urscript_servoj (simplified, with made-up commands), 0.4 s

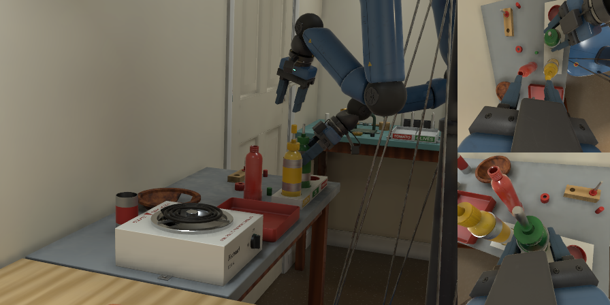R joints -43 -24 104 -7 -33 8, 349 19 118, 57 46 -68, 63 -78 1, 57. L joints -19 -18 142 0 -106 -70, 343 124 291, 30 -10 -95, -95 -3 -30, 49. Torso joints 845. Base. Camera -582 1660 521, 58 -79 -21, -80 -60 2
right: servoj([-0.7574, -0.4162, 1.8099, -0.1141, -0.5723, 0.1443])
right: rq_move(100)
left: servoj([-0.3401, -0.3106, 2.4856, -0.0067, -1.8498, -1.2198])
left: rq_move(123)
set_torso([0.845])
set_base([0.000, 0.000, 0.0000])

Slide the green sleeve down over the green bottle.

right: servoj([-0.7590, -0.4114, 1.7856, -0.1195, -0.5536, 0.1515])
right: rq_move(48)
set_base([0.000, 0.000, -0.0001])
